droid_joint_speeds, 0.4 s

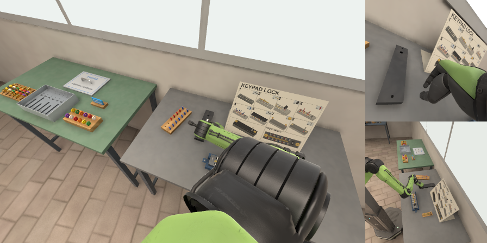R joints -17 42 99 -89 104, 305 -504 68, 0 -7 -100, -7 -99 7, 4, tips 16 33 124, 16 60 126, 6 44 74, -10 40 66. Torso joints 883. Base. Head -46 52. Camera 98 -55 782, 44 -45 -78, -72 -70 0

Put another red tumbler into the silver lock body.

[-0.02, 0.01, 0.01, 0.00, 0.02, 0.96, 0.000, 0.000, 0.000, 0.000, 0.000, 0.000, 0.000, 0.000, 0.000, 0.000, 0.000, 0.000, 0.000, 0.264, 0.009, 0.175, 0.00, 0.00]
